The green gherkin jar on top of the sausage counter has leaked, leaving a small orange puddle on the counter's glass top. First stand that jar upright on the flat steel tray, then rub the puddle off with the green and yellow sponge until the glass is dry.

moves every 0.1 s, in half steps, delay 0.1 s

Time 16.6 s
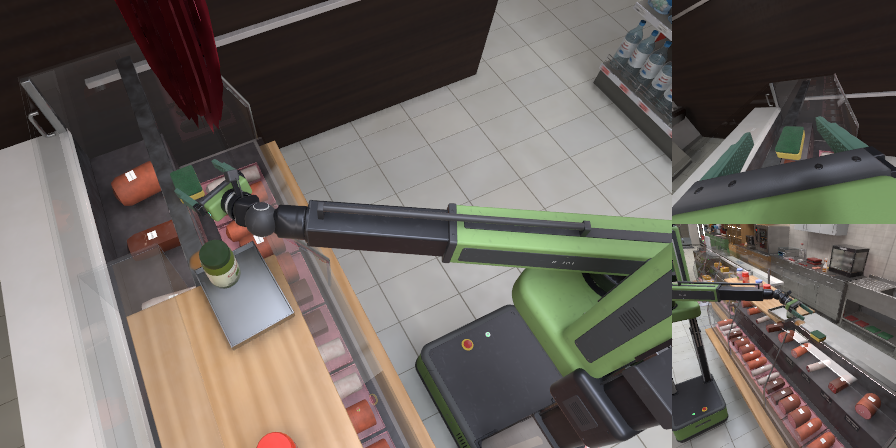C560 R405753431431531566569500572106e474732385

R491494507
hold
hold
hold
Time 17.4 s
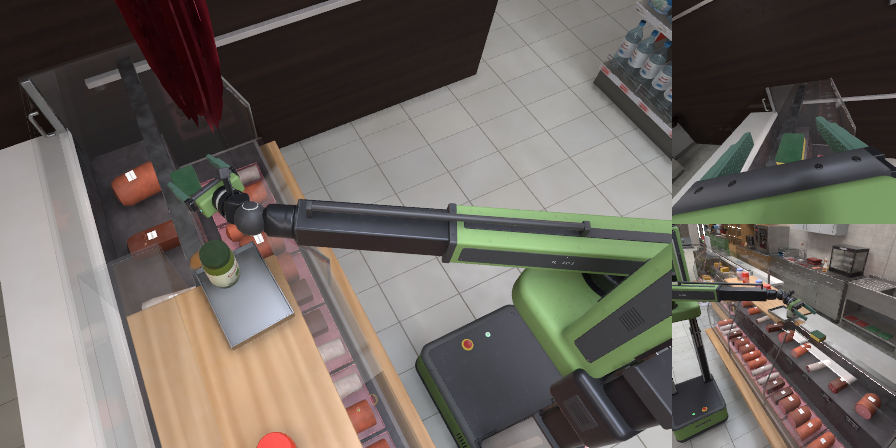C560 R403752432433530567571500571106e473733385

R498564499e499556502
R500570500e499560502
R500568500e499560502
R500556500e502560501
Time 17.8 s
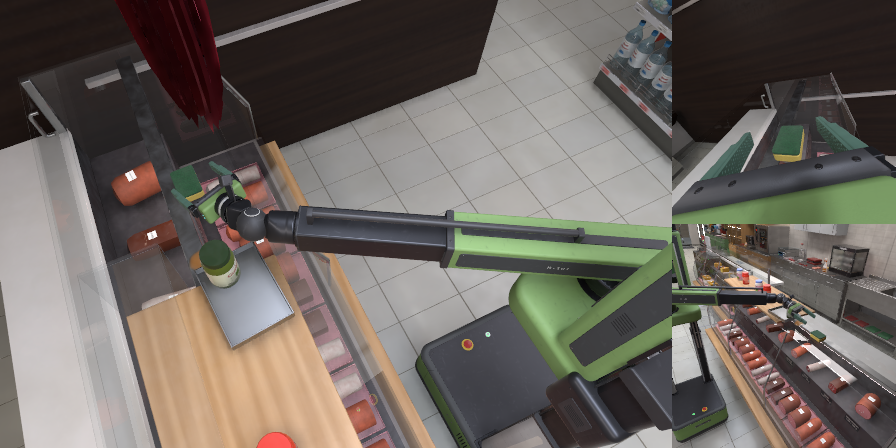C560 R403760432433531567571500571106e472740385

R500538500e502544501
hold
hold
hold
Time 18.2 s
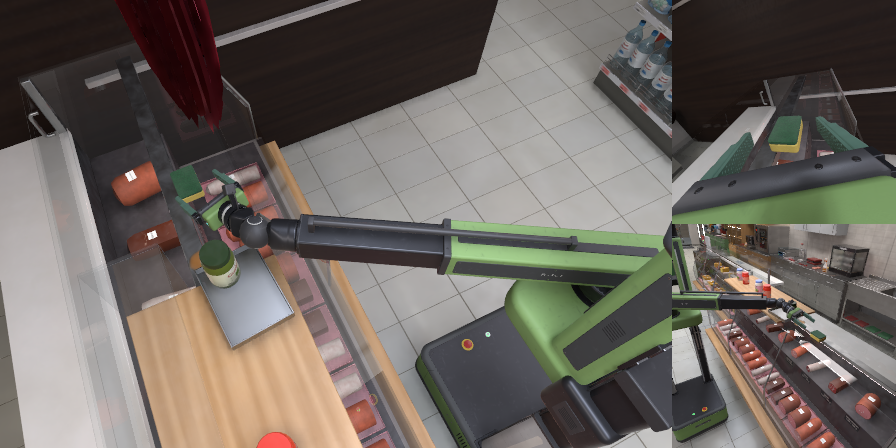C560 R403768432433530567571500571106e473748385

hold
hold
hold
R486504514498500499500
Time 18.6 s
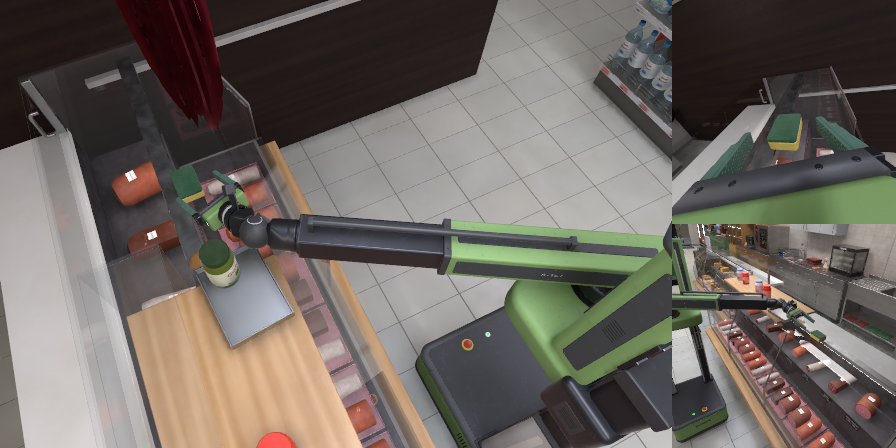C560 R403769432433532567571500571106e472748385

R469518529494500493500
R455530544491502490500
R447540552488502487500
R450542551486502486500
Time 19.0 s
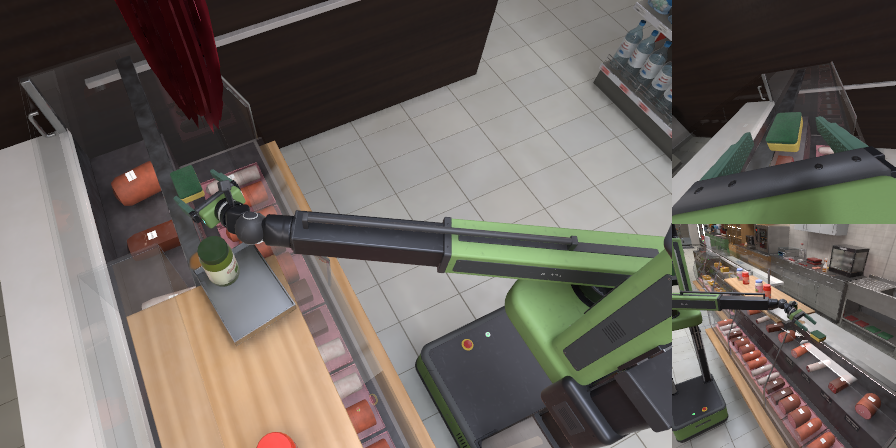C560 R399772436434536566571500571106e468748388

R457542543484502485500
R467540534485502488500
R475536527487500489500
R485524516
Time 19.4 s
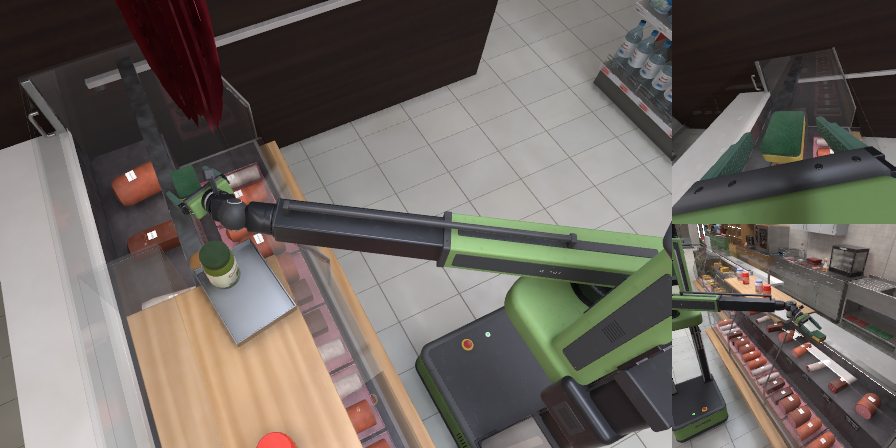C560 R391779444438547564572500570106e457748398

R493512506495500496500
R497506501
hold
hold
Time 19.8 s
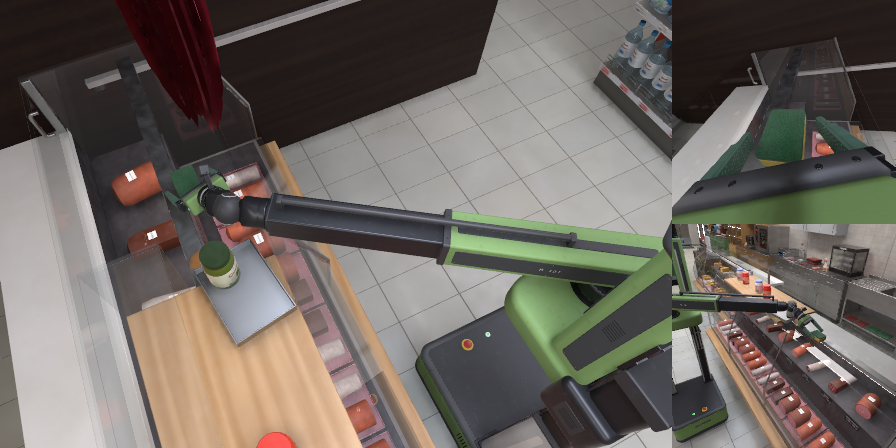C560 R390781445440550562572500570106e455748399

hold
R500488496505492504500
R499476491510484508500
R504462484512474513500
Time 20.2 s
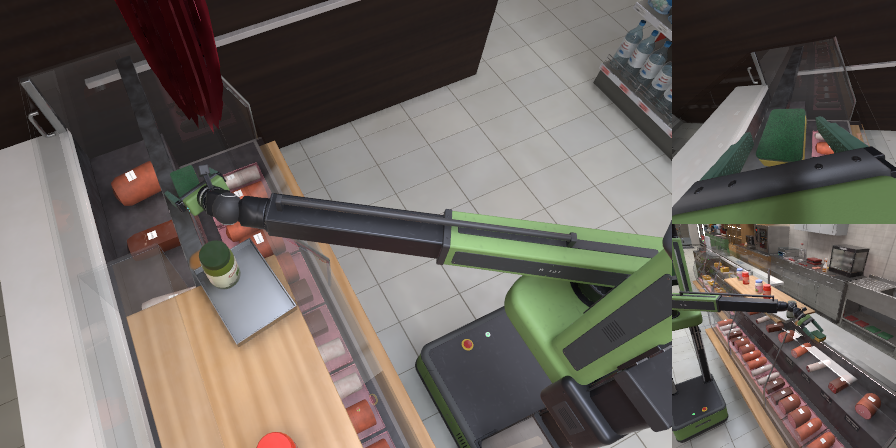C560 R390781445438549562571500571106e457748399

R511454478513466516500
R521454474512460518500
R531456471511458517500
R540462469509454514500
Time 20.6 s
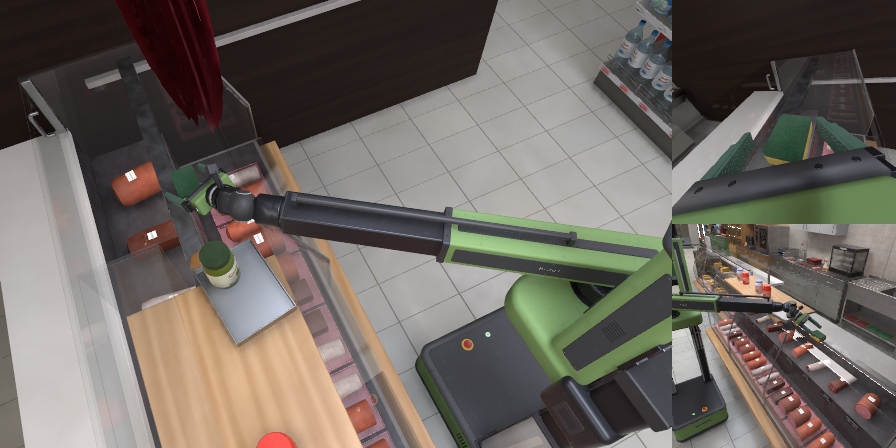C560 R392774441424539552556500583106e469748402

R549466463508454514490
R558472462505454510500
R562478462503454510486
R567482462502454507500
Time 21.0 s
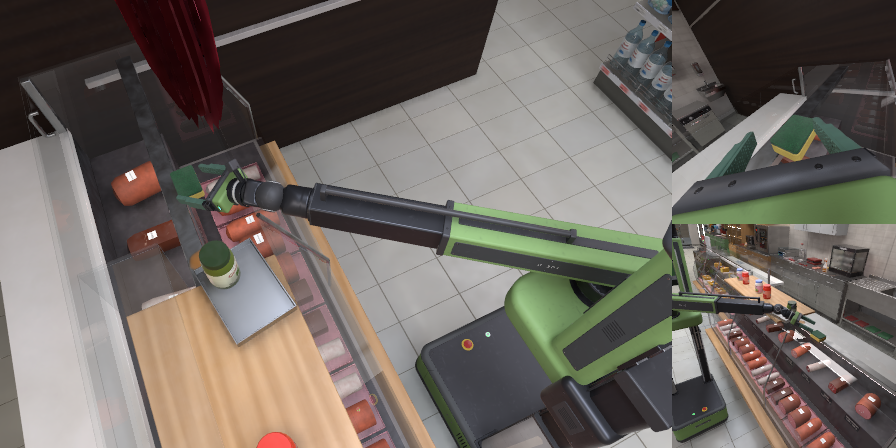C560 R398770436412533535537500593096e481748407

R569486461502452507489
R573488456500452506500
R579490452500450504490
R581492446499450504500
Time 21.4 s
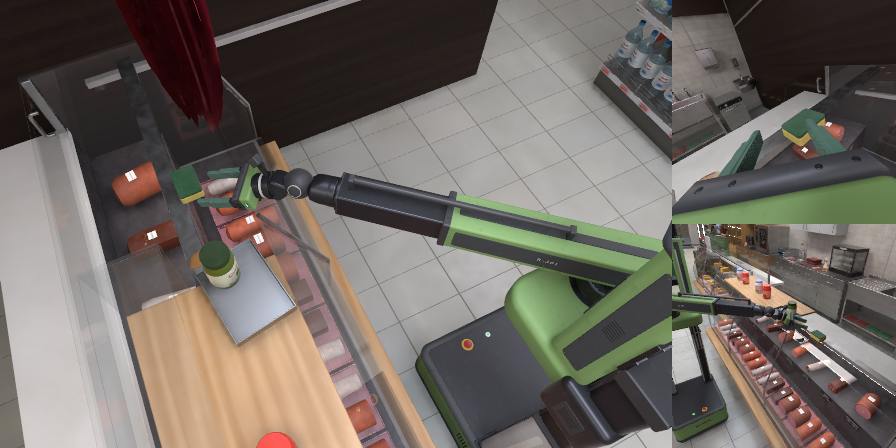C560 R411768429405530510510500599068e500748416

R584494445499448504489
R585494441499448502500
R586496439499448502490
R585498437499448502500
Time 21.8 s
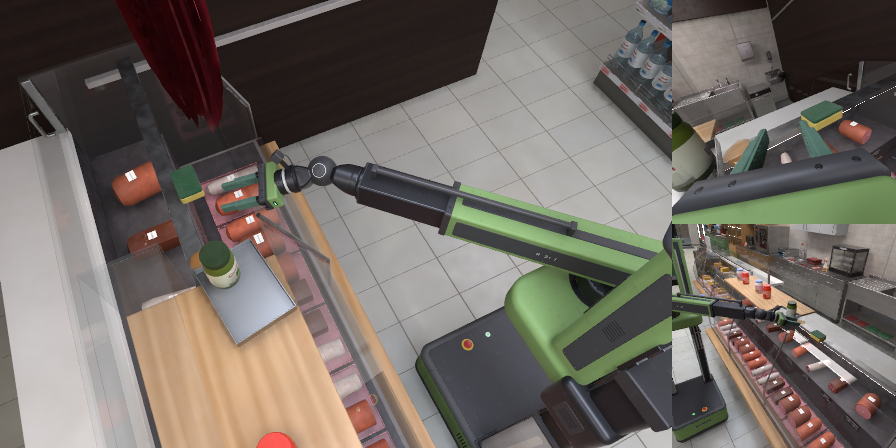C560 R424767421405529485484500599046e512748423

R584498434498448499489
R579498435498450499500
R573498434498454499500
R559498444500460500500
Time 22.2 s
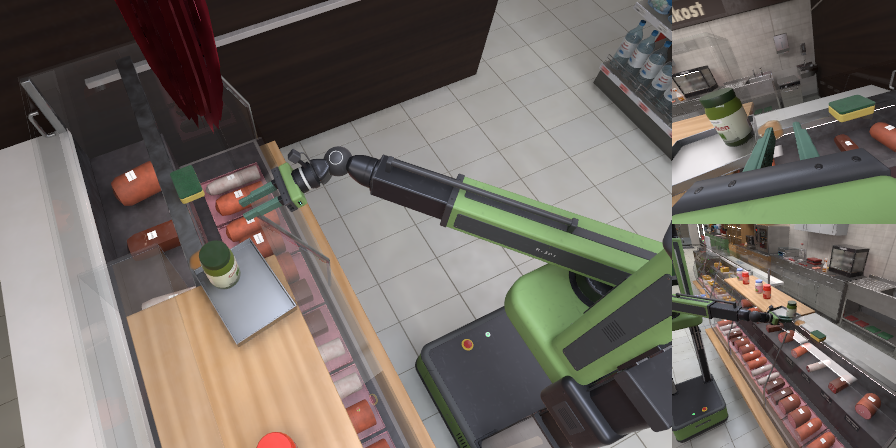C560 R436767412411528463461500592031e518748427

R544498453500468500500
R528498468498478499500
R515498482498488499500
hold
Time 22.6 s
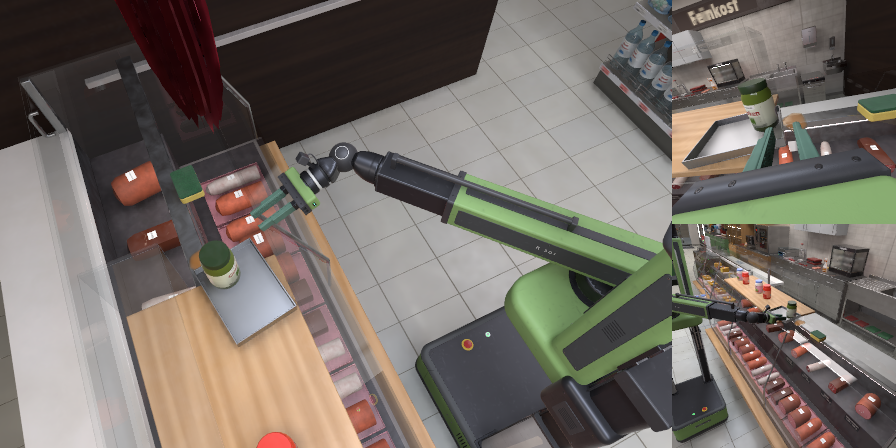C560 R444766404420528447445500583031e520748429

hold
R500500500
hold
R493502495501500498492
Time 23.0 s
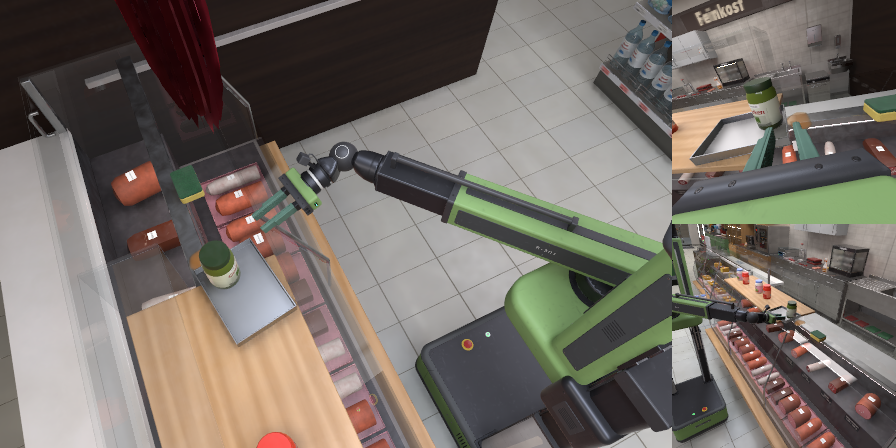C560 R445766404421527445443500582031e520748429

R478508485503500497500
R463512475504500495500
R449518467505500493500
R445520465506500491500
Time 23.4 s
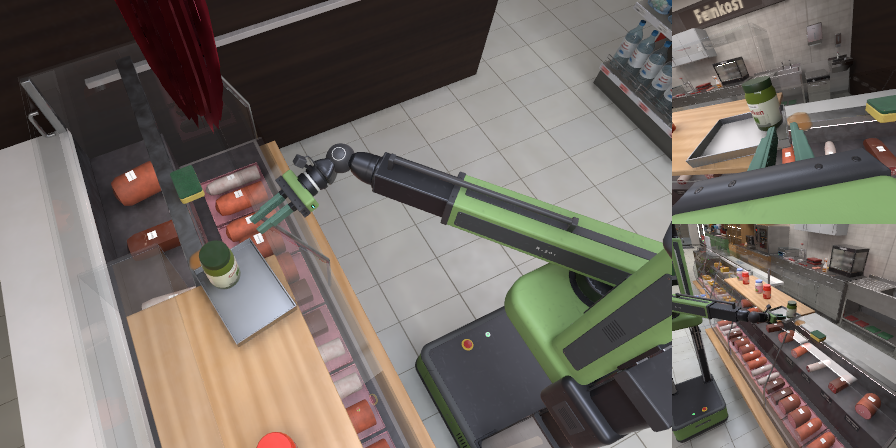C560 R442767402421529446443500582023e517748428

R445524465506500491500
R450526468508500490500
R459530473509500488500
R468532479509500488500
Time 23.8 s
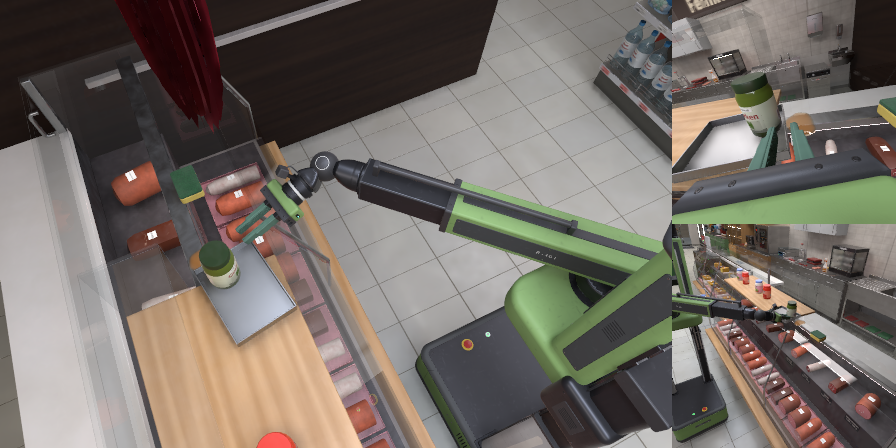C560 R432771396423535447443500582023e506748422

R477530487507502488500
R485524490506502490500
R491516494
R497508497503500497500
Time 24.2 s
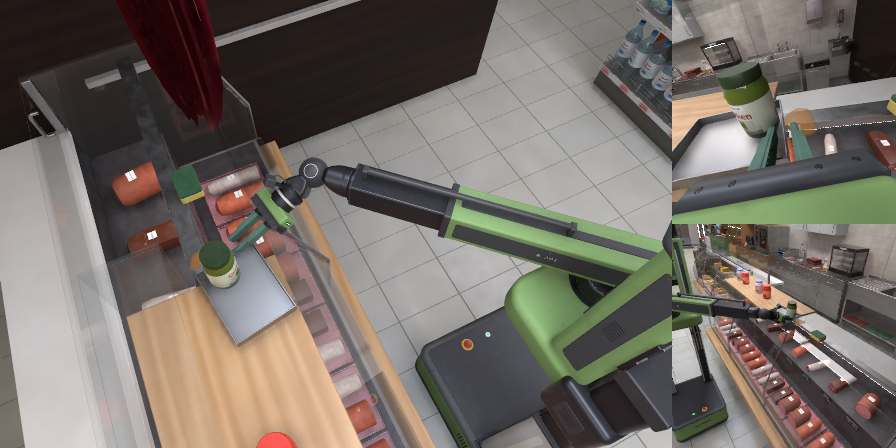C560 R429776393425541449443500583023e502748419

hold
hold
hold
R499500502500500500476
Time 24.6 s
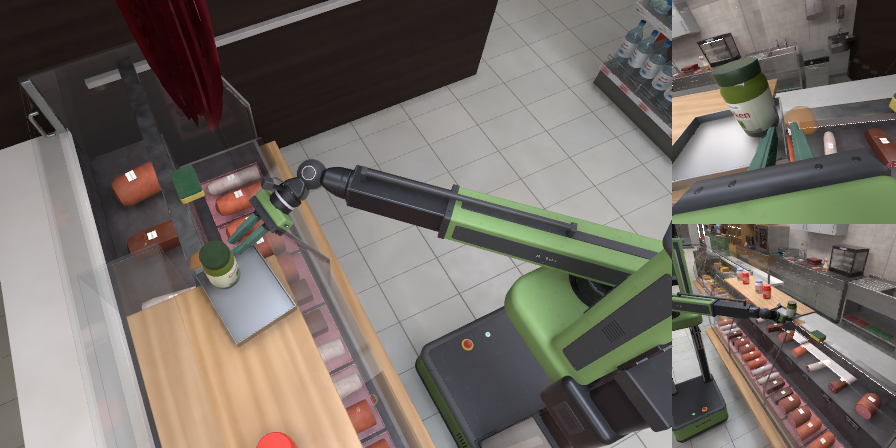C560 R429776393425543449443500582023e502748419

hold
hold
hold
hold
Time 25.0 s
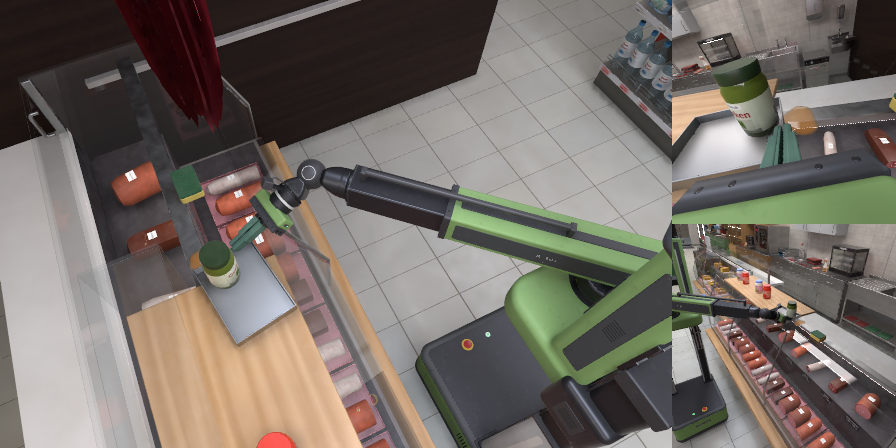C560 R428776393425543449443500582003e502748419

hold
hold
hold
R509500495500504500500
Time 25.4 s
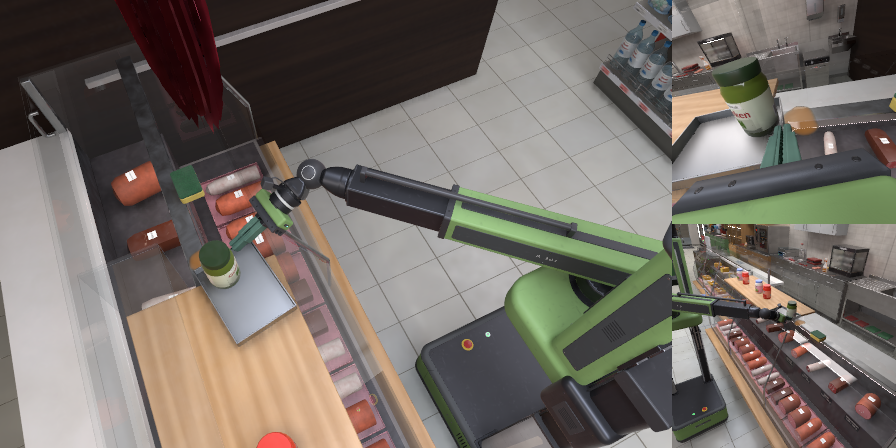C560 R428776393426543449443500582002e502748419

R517500485500508500500
R529500475500514500500
R539500466500516500500
R544500459500518500500
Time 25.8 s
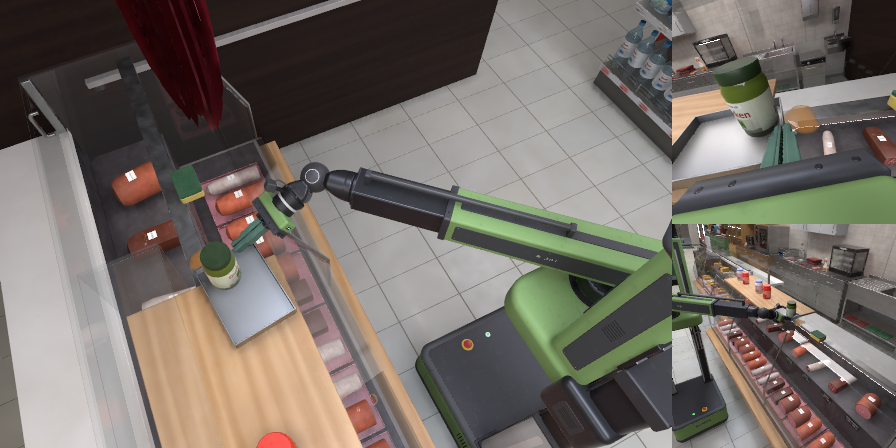C560 R431776391423543453448500585002e508748413

R545500457498518499500
R545500457498518499500
R545500457498516499500
R545500457500516500500
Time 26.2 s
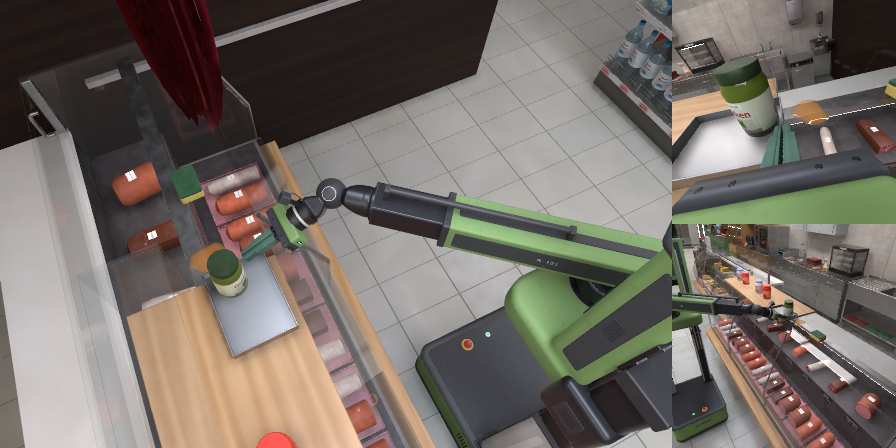C560 R438776385418543462458500591002e518748402

R545500457500516500500
R544500459500516500500
R541500462500516500500
R534500468500512500500
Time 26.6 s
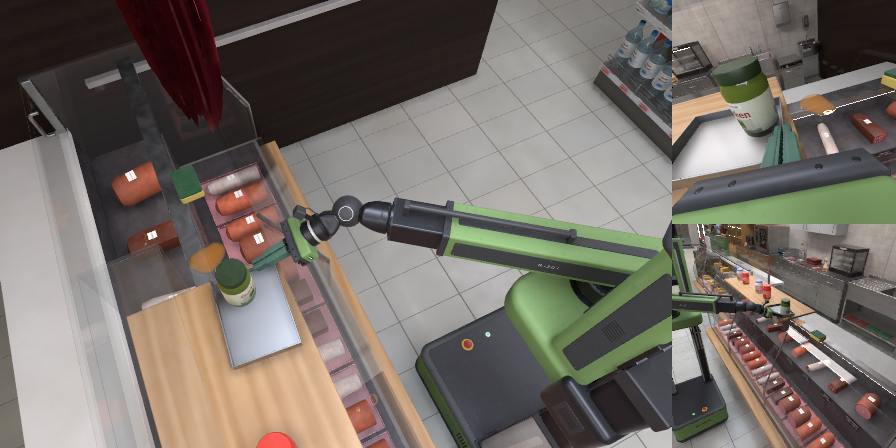C560 R444776379415543470466500594002e525748394

R527498474500510500500
hold
hold
hold
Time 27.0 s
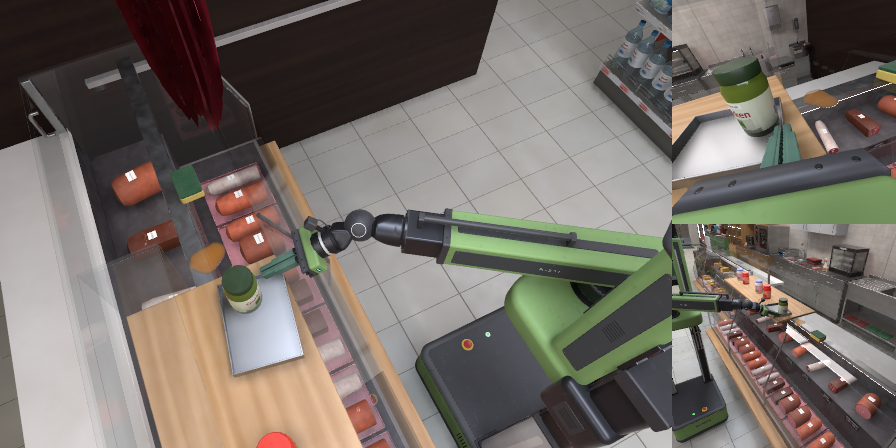C560 R449776375413543476473499596002e532748387

hold
hold
R501498498498500499521
hold
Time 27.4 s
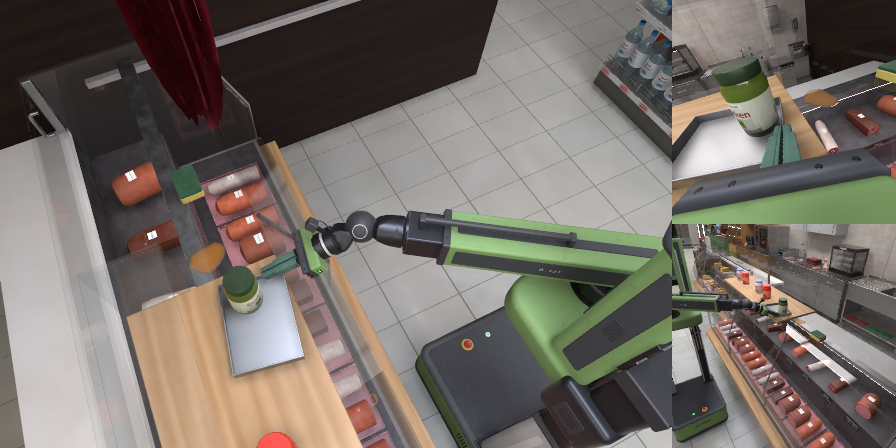C560 R449776375413543476473499596002e532748387

hold
hold
hold
hold
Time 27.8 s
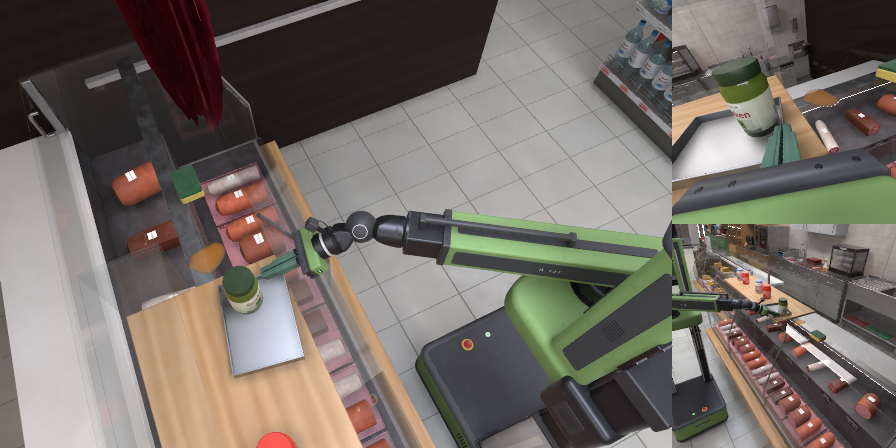C560 R449776374413542476473500596015e532748386

R500500500
hold
R503490503500500504500
R510472508497500512500
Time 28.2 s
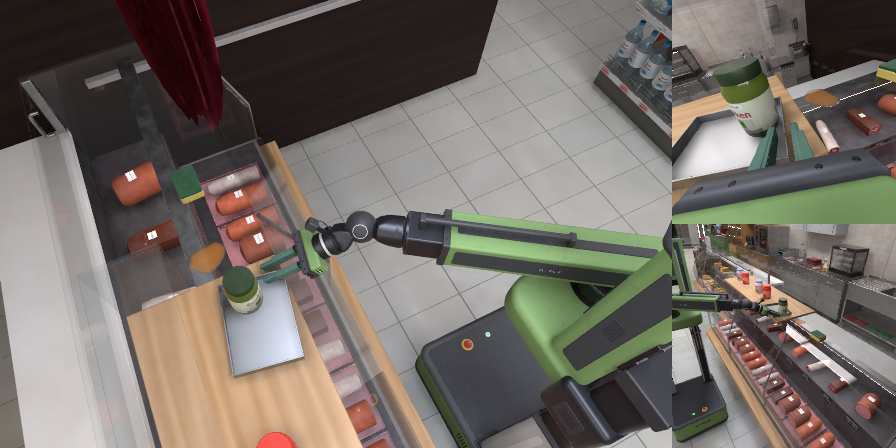C560 R449776374413542476473500596023e532748387

R509456525495504519500
R503448546493508523500
R491452565494512521500
R479464576496516516500
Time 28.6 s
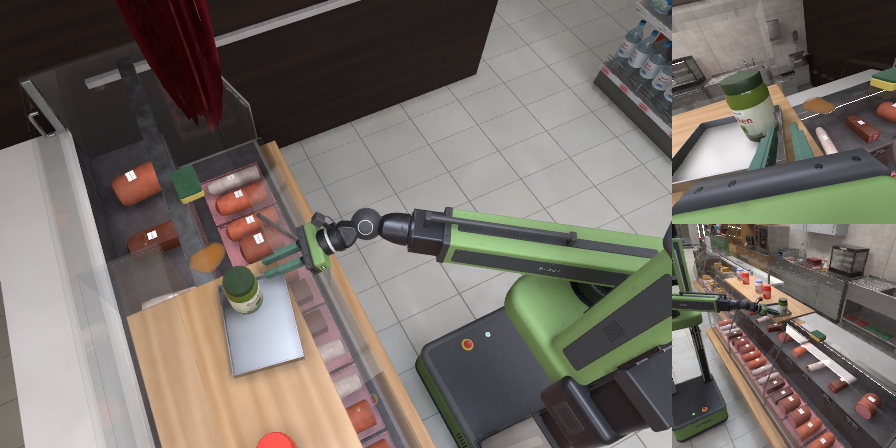C560 R450770379409533477476500597023e536748390

R462478580498522510500
R446490584500530504500
R431498589502538501517
R420502595500544500500
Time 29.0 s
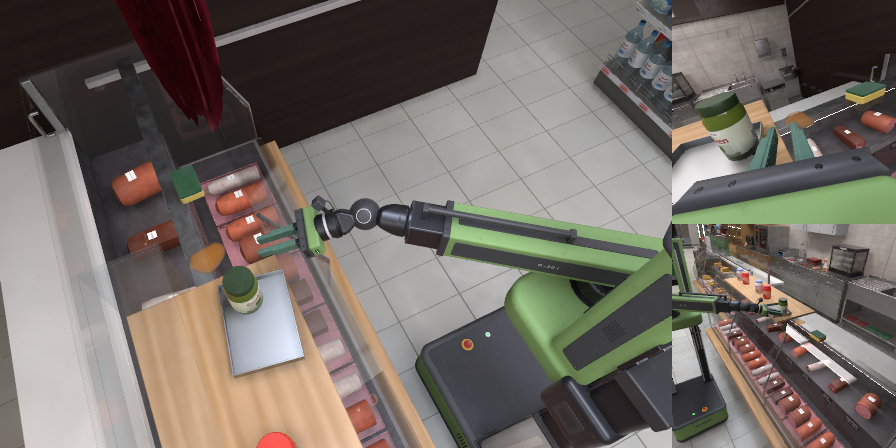C560 R444767391405528488488500599023e531748394

R414502597501548498529
R411502600501550498500
R412502599501552498519
R413500595500552500500
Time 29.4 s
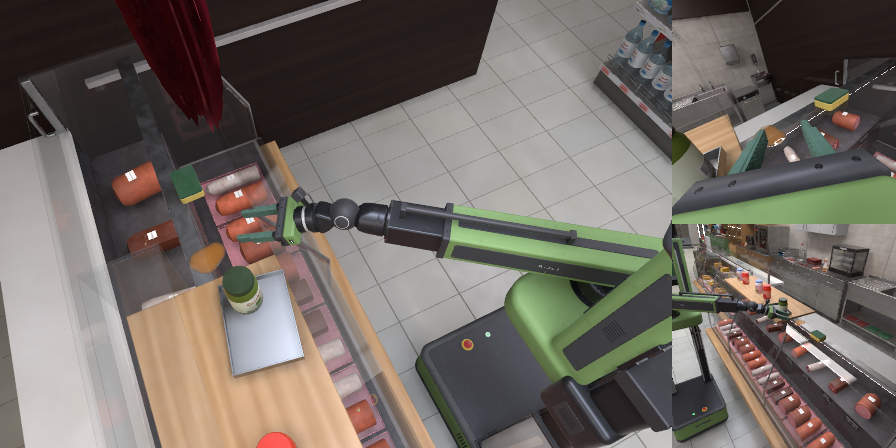C560 R432768405405530509509500600057e520748394

R416500589500552500519
R419500586500552500500
R420500583500552500519
R423500575500552500500
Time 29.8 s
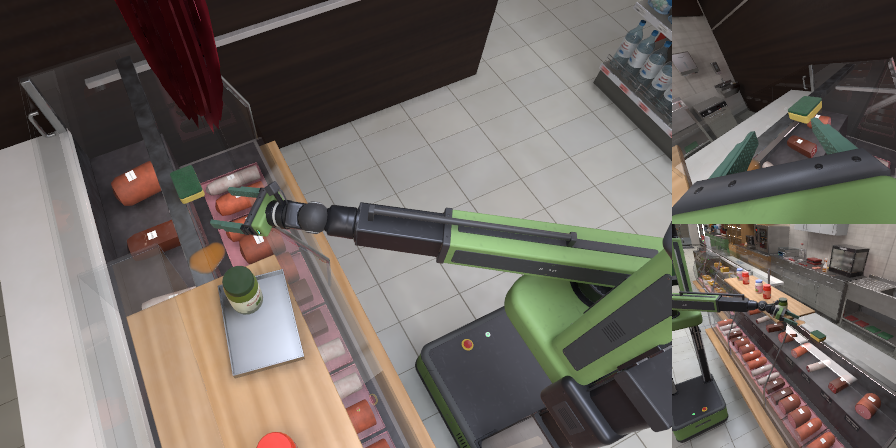C560 R417769421412531537539500592097e498748392

R427500566500550500500
R433502555501548498500
R442504544499542497500
R453504531499536497500
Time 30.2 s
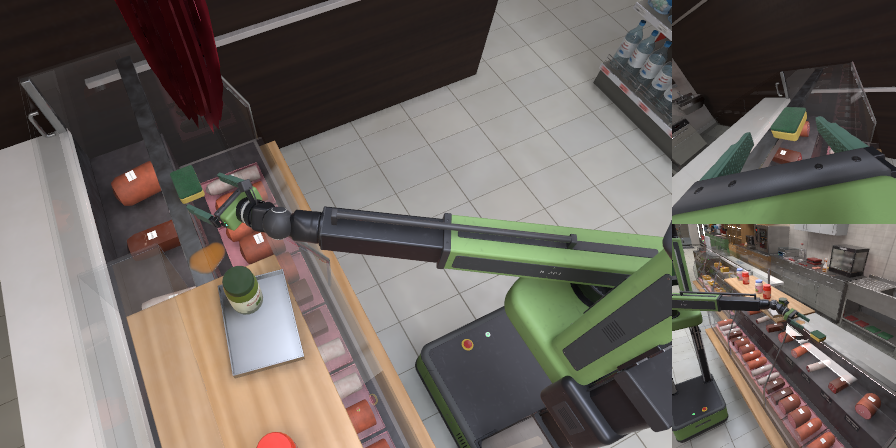C560 R405770431425533558561500579106e478748389

R469502520498526499500
R482500512
R493500506500506500500
hold
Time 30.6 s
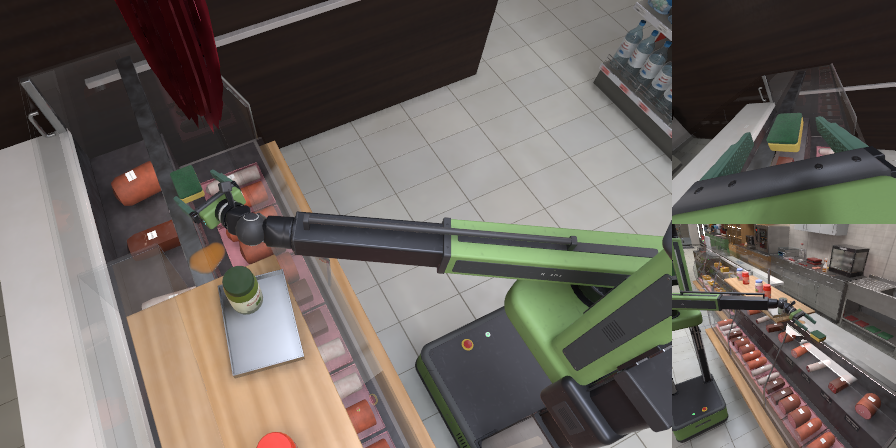C560 R400770434434533567572500570106e469748387

hold
R489510513497500497500
R475520525494500493500
R464532537489500489500
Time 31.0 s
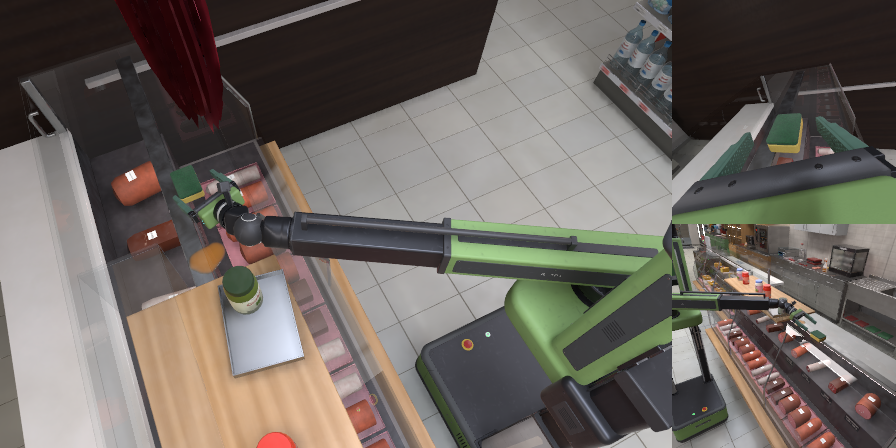C560 R399771435435534567572500570106e467748388

R460538542487500489500
R462540541486500486500
R467540534486500486500
R475536527487500489500
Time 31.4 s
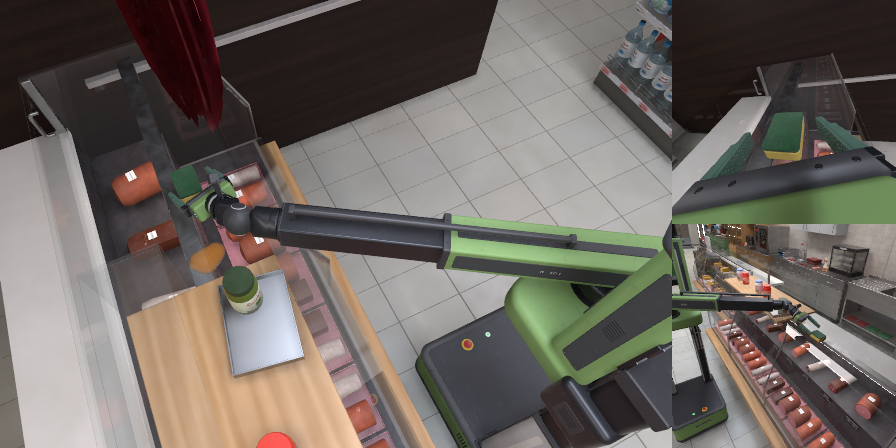C560 R393776442437543565572500570106e459748395

R479530520489500489500
R489520513
hold
hold
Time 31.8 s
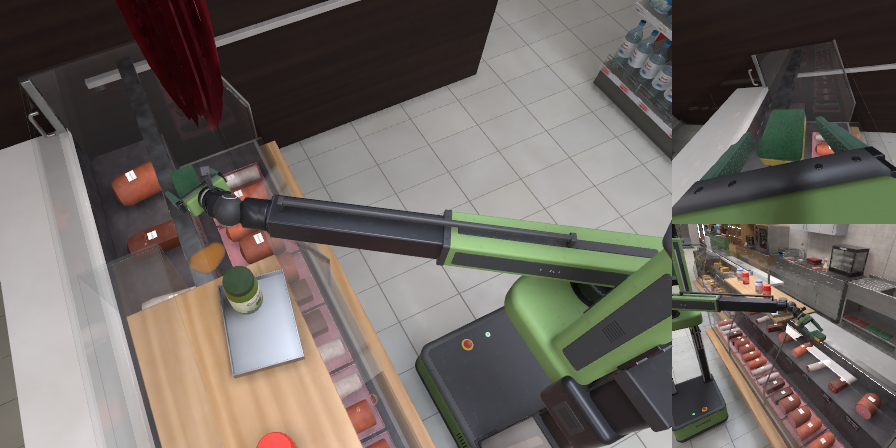C560 R390781445439549563572500570106e455748398

hold
hold
R498500499500500500460
R498500499500500500460
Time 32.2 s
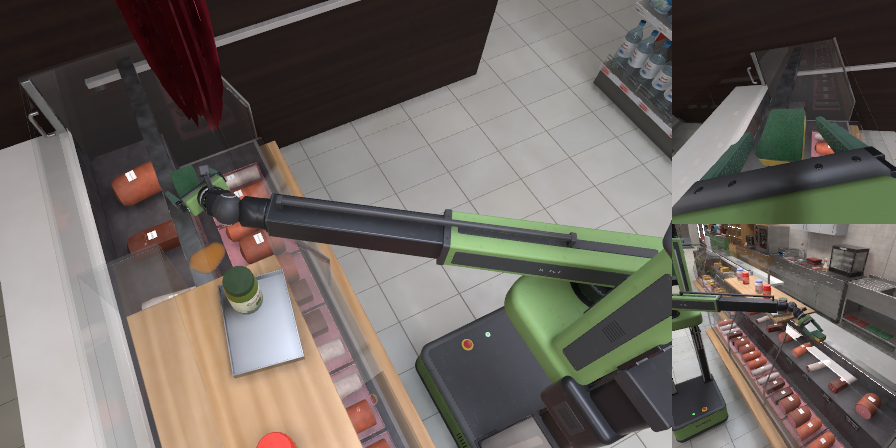C560 R390781445440550562572500570106e455748399

R500500500500500500460
R500500500500500500460
R500500500500500500465
hold
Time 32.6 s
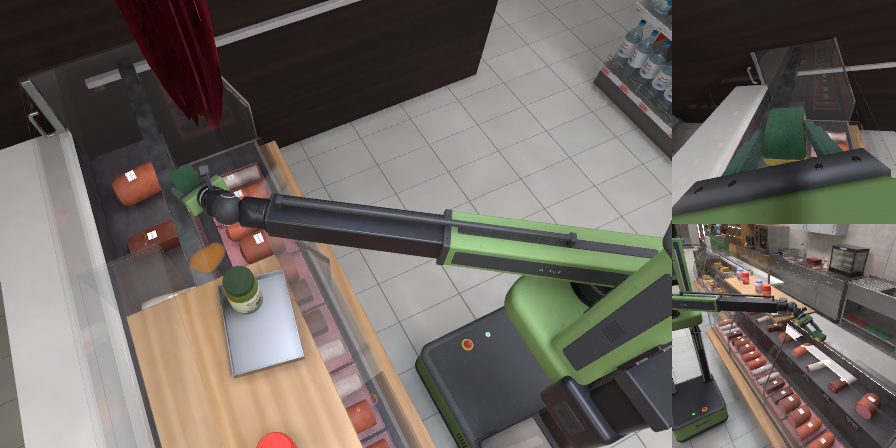C560 R390781445440550562572500570055e455748399

hold
hold
R501494498501500503500
R503478497507500509500
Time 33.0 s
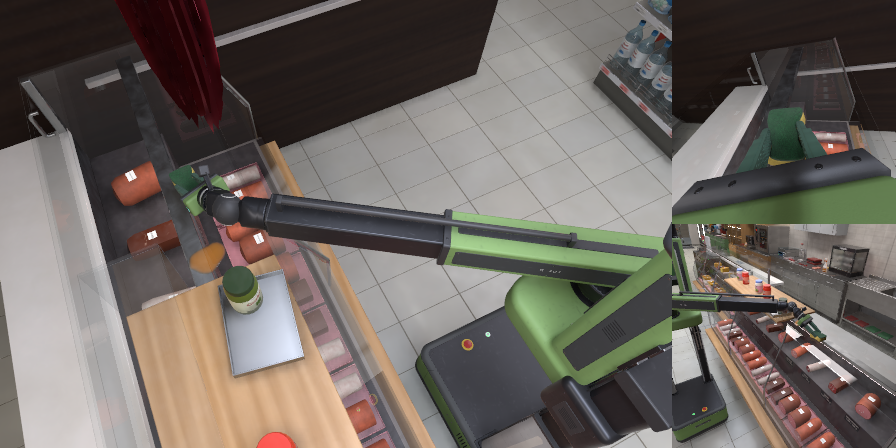C560 R390781445440550562572500570043e455748399

R506462490512496513500
R510450480517490517500
R512452468515480517500
R514464458510470513500
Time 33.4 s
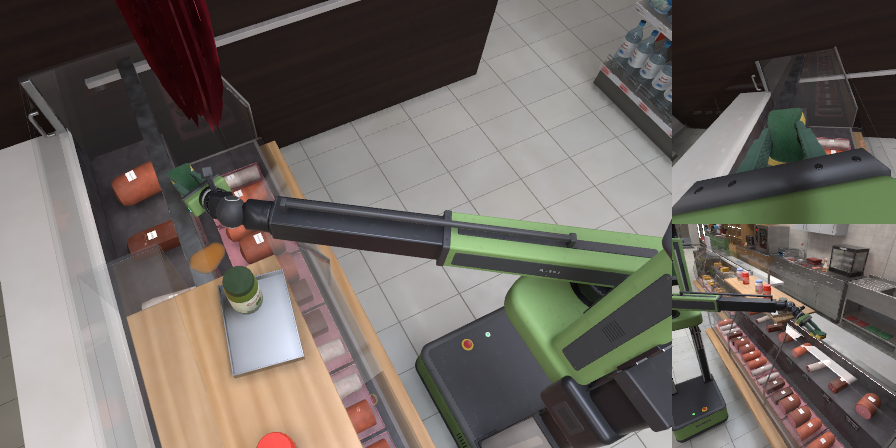C560 R391776443435541563570500572043e461748396

R513478449506462507500
R516488444503458503500
R515494439502454501500
R518498438500454500500
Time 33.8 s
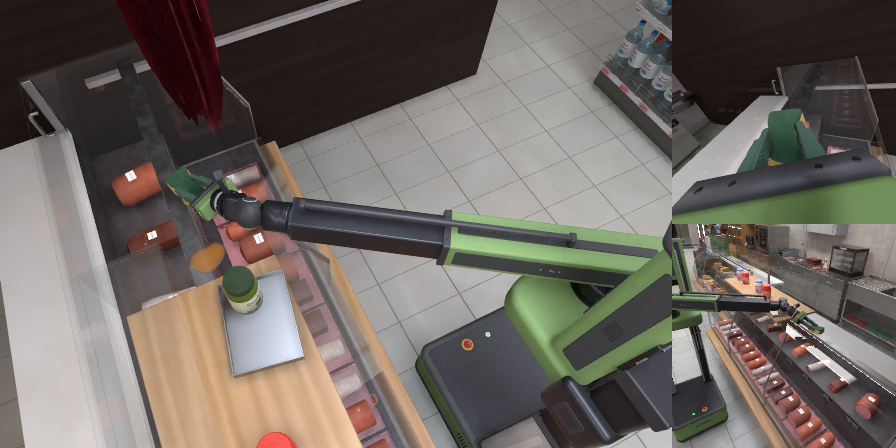C560 R393772435422536550554500584042e472748397

R518500438500452500500
R518500438500452500500
R518498438499452502500
R518498438499452502500
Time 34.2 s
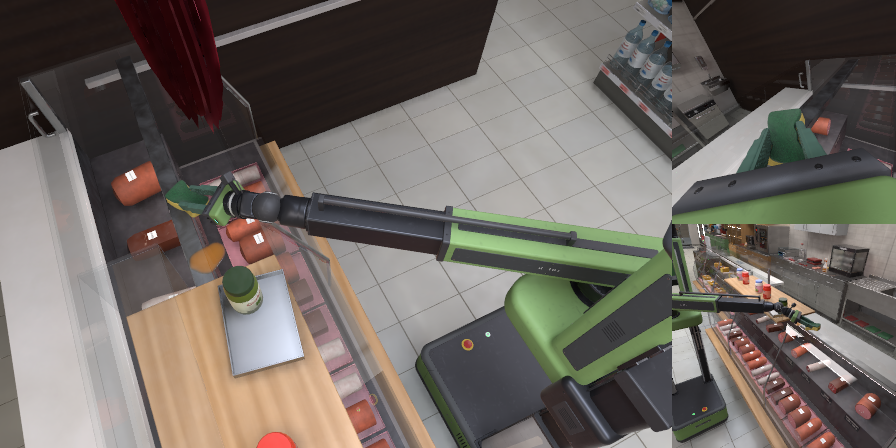C560 R396772425411536529531499595042e481748401

R518498438499452502500
R520498437500452500500
R520498437500452500500
R521498435498452499500
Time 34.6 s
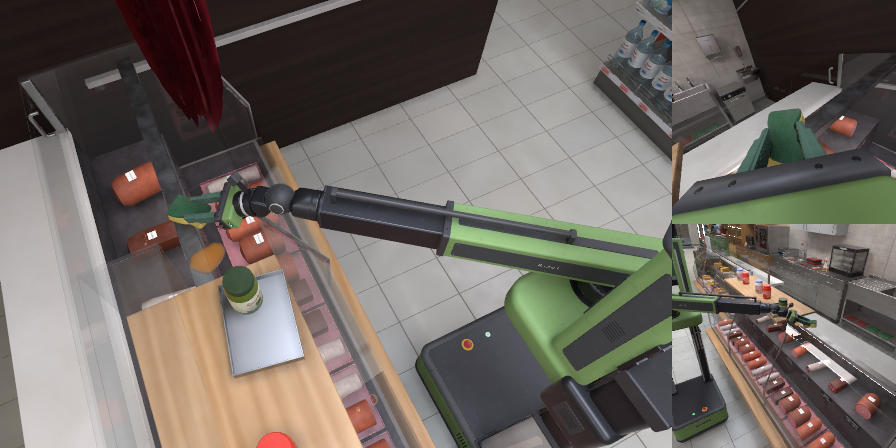C560 R400772415407536506506499600042e487748406

R521498435497452501500
R520500437498452499500
R522500440500454500500
R522500440500454500500
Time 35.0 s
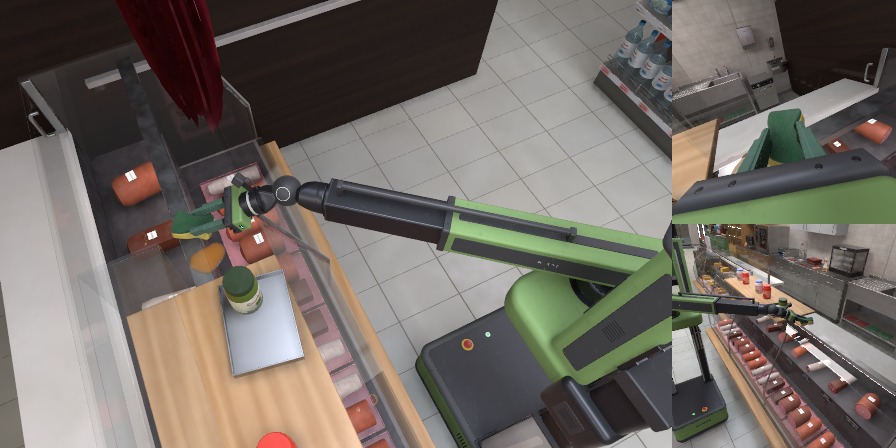C560 R403772406408537483482500598042e488748411

R523502442501456498500
R524504445499458497500
R524508449500460496500
R523510451502462494500
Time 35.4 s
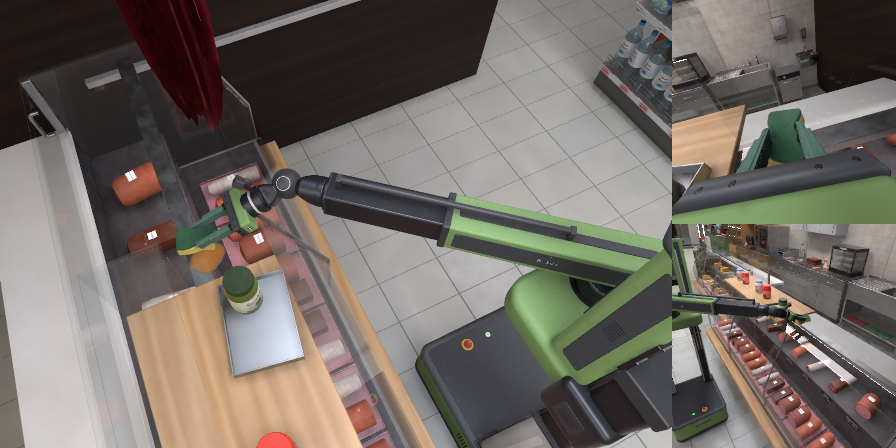C560 R406773397414537465462500592042e488748414

R519518458503466493500
R514526469506474490500
R508532480508484486500
R504534489510492487500
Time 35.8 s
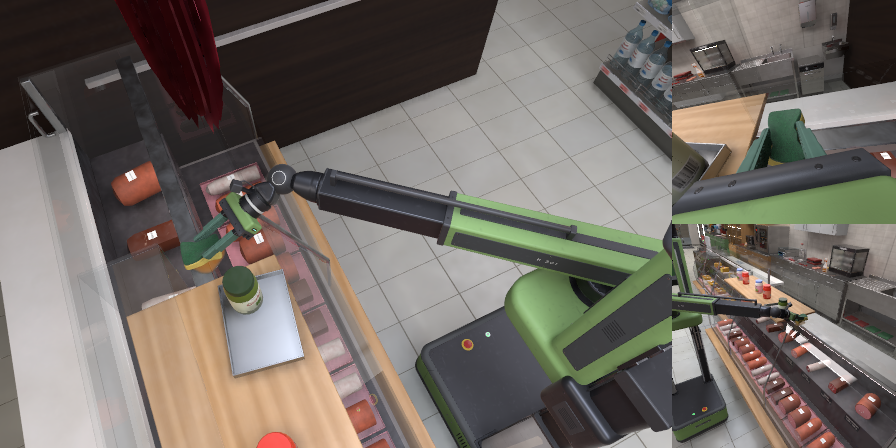C560 R409776390424542449444500583042e483748417

R501534496510496487500
R502532501510498487500
R501526503
R501518503505500493500
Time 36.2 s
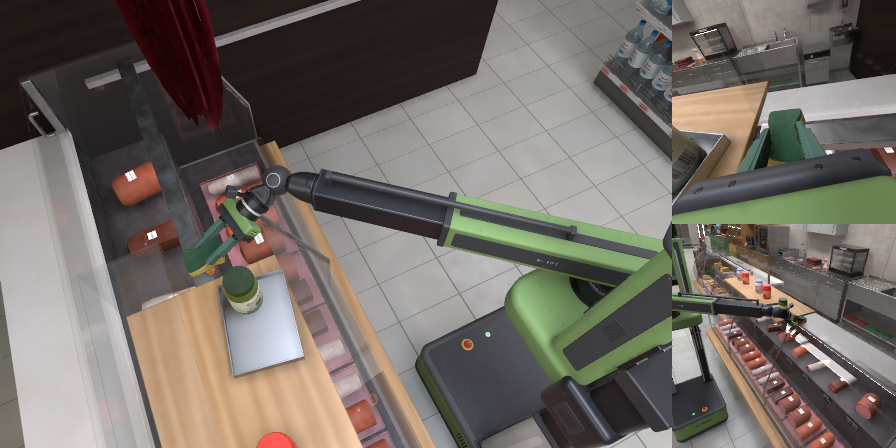C560 R410781389429549450442500582043e481748416

hold
hold
hold
R499504502501500498500
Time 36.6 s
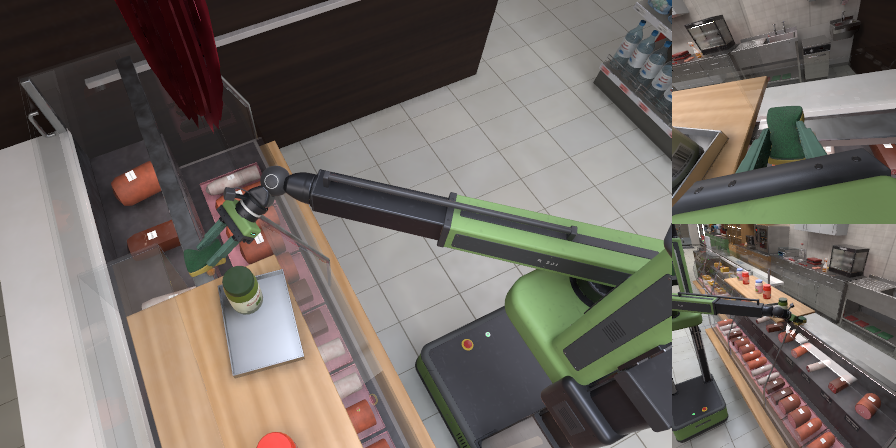C560 R410782389430551450442500582043e481748416

R497504501
R491504507
R486504514
R493504519
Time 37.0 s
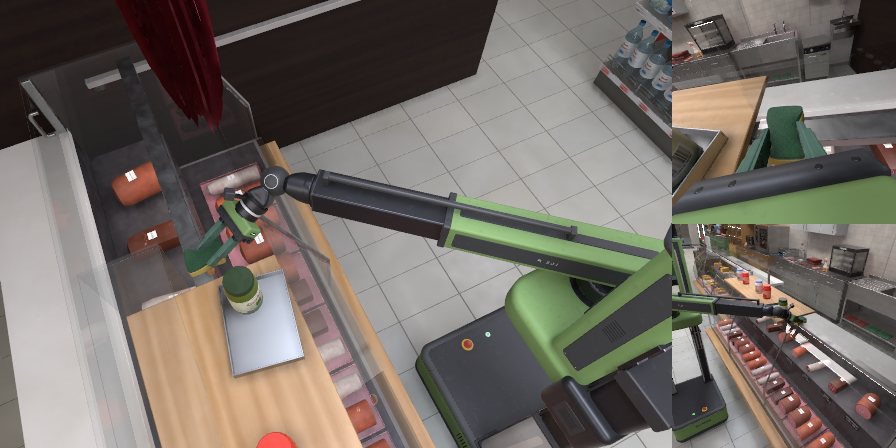C560 R410782389430551450442500582043e480748416

R503504519
R517502511
R524502499
R521502485
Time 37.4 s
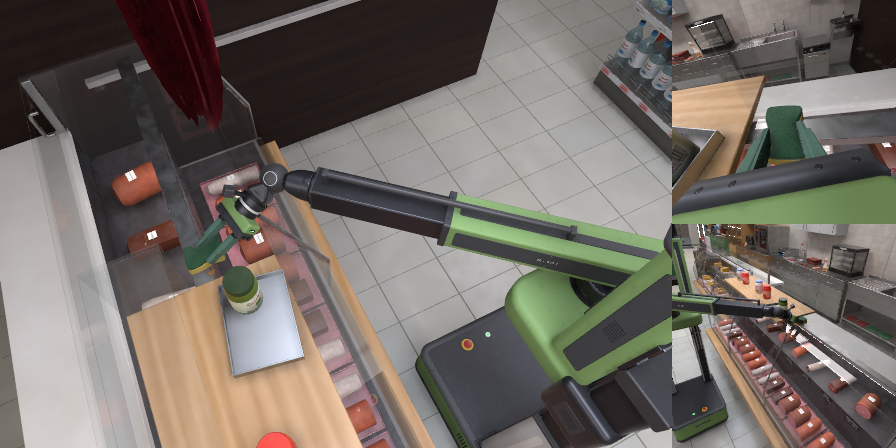C560 R410782391430551450442500582043e480748418

R513504473
R493504467
R478504470
R463502485
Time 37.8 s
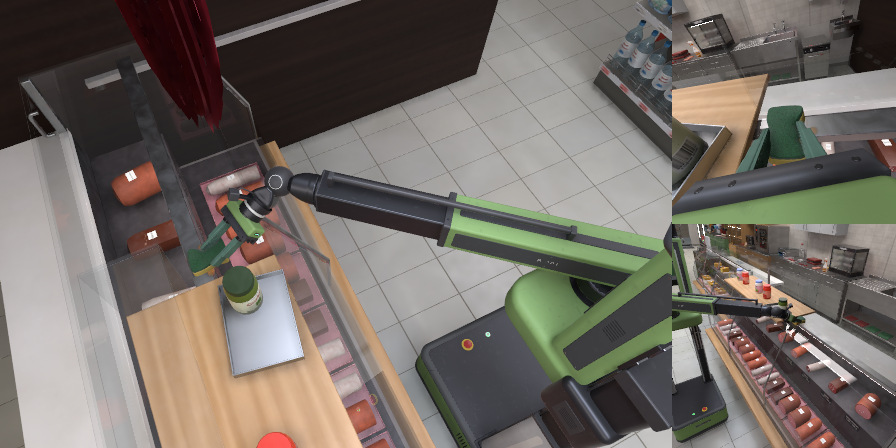C560 R412782388430551451442500582043e482748414

R455502504
R464502527
R479502541
R507502548
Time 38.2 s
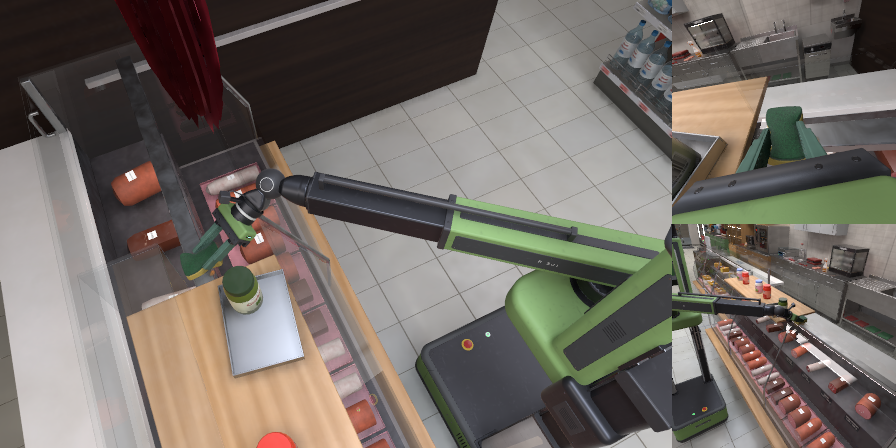C560 R407782387430552450442500581043e477748414

R531502542
R548502521
R553502495
R540504469
